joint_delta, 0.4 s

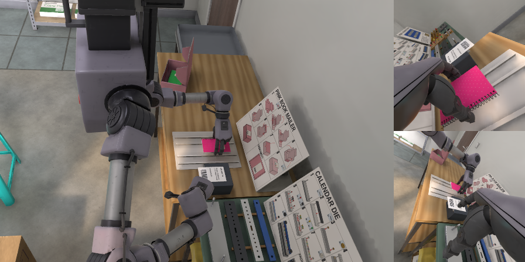R joints -37 63 125 -100 35 134, 263 -225 1002, 8 12 -99, 53 84 14, 65, tips 15 -8 124, 25 100 126, 5 43 74, -11 40 66, -27 38 59. L joints 16 3 73 -140 92 84, 450 92 882, 1 0 -100, 9 100 0, 78, tips 15 1 126, 25 -92 125, 5 -92 125, -12 -42 56, -28 -39 51. Torso joints 578. Base. Camera -7 -812 2039, 24 63 -73, 97 -21 14

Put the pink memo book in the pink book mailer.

R500499501497500501499t500500500i500500500m500500500r500500500l500500500 L339584715587545534485t501485501i500508500m500507499r500500500l500500501
